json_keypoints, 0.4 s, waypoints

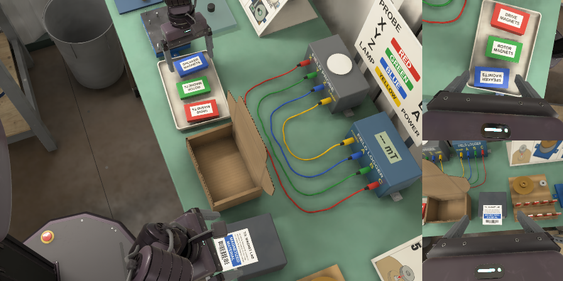R 467 -155 202, 59 8 -80, 13 -99 0, 110. L 517 386 41, 6 -34 -94, -98 -18 0, 104. Base. Camera 385 -351 1142, 11 40 -91, 97 -24 1
{"right": {"points": [395.8, -164.5, 298.3, 458.9, -90.9, 202.2, 475.2, -219.9, 202.1]}, "left": {"points": [509.5, 426.9, 153.4, 455.8, 375.0, 40.8, 577.7, 397.6, 40.6]}, "base": [0.0, 0.0, 0.000]}

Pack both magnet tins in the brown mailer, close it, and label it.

{"right": {"points": [394.8, -164.6, 298.6, 457.9, -91.0, 202.5, 474.2, -220.0, 202.5]}, "left": {"points": [510.0, 426.5, 142.4, 457.0, 374.8, 29.4, 578.7, 398.5, 29.5]}, "base": [-0.1, -0.1, 0.000]}
